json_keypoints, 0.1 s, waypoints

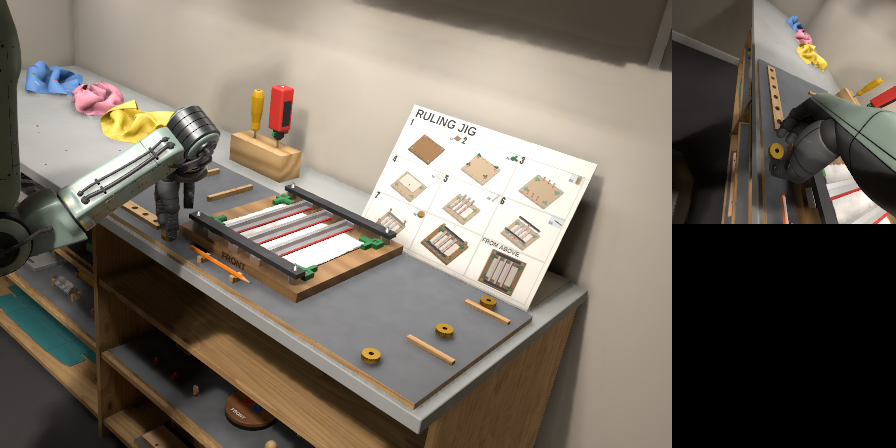R 405 40 808, 0 2 -100, 52 86 2, 40, tips 20 26 149, 31 85 150, 8 85 150, -13 48 79. Base. Camera -349 -937 1406, 72 55 -42, 64 -75 12
{"arm": {"points": [404.8, 37.9, 927.7, 389.8, 14.3, 807.3, 420.7, 65.4, 808.2], "thumb": [19.7, 26.0, 148.7], "index": [30.6, 84.8, 149.9], "middle": [7.9, 84.7, 149.6], "ring": [-13.4, 48.3, 79.3]}, "base": [0.0, 0.0, 0.000]}

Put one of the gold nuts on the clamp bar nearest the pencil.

{"arm": {"points": [402.9, 39.9, 913.7, 391.0, 20.5, 793.4, 416.9, 62.3, 794.1], "thumb": [19.7, 31.0, 148.7], "index": [30.6, 78.4, 149.9], "middle": [8.4, 78.3, 149.6], "ring": [-13.5, 48.3, 79.4]}, "base": [1.1, 0.0, 0.000]}
